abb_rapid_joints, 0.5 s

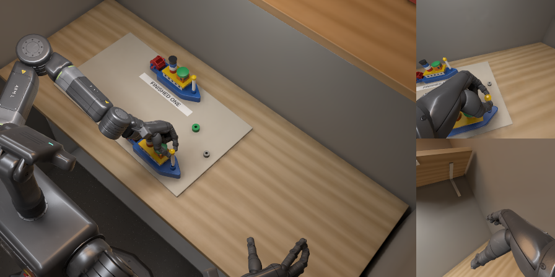R joints 17 51 67 134 66 -91 70, 328 -473 404, 86 38 -33, 49 -80 34, 96, tips 15 -12 123, 21 106 124, 4 106 125, -13 107 122, -28 104 102. L joints 110 31 -105 124 51 -59 122, 443 -27 152, 2 -51 -86, -100 -5 1, 6, tips 15 -31 124, 16 -59 125, 7 -44 63, -10 -42 56, -22 -42 51. Torso joints 248. Base. Camera -60 -574 1405, 41 33 -85, 67 -74 3
T_ROB_R: MoveAbsJ [16.7,51.3,67.4,134.4,65.9,-90.9,69.8], vmax, fine, tool0;
T_ROB_R: g_MoveTo 96.0;
T_ROB_R: Set_thumb [14.9,-12.0,123.1];
T_ROB_R: Set_index [21.1,105.6,124.2];
T_ROB_R: Set_middle [3.9,106.3,125.3];
T_ROB_R: Set_ring [-12.5,106.7,121.6];
T_ROB_R: Set_little [-28.1,104.4,102.2];
T_ROB_L: MoveAbsJ [110.3,31.1,-105.2,123.9,51.0,-58.7,122.3], vmax, fine, tool0;
T_ROB_L: g_MoveTo 5.5;
T_ROB_L: Set_thumb [15.1,-31.0,123.9];
T_ROB_L: Set_index [16.4,-58.9,125.0];
T_ROB_L: Set_middle [6.6,-44.1,62.8];
T_ROB_L: Set_ring [-10.3,-42.0,56.1];
T_ROB_L: Set_little [-21.8,-41.7,51.1];
Set_torso [248.4];
Set_base [0.0,0.0,0.0];

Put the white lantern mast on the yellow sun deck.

T_ROB_L: MoveAbsJ [109.9,30.6,-105.6,123.3,51.4,-58.9,121.8], vmax, fine, tool0;
T_ROB_L: g_MoveTo 0.0;
T_ROB_L: Set_thumb [16.0,-41.2,121.3];
T_ROB_L: Set_index [17.7,-49.5,121.6];
T_ROB_L: Set_middle [6.5,-44.1,62.7];
T_ROB_L: Set_ring [-10.5,-42.2,55.9];
T_ROB_L: Set_little [-21.2,-41.1,51.7];
Set_base [0.0,0.1,0.0];
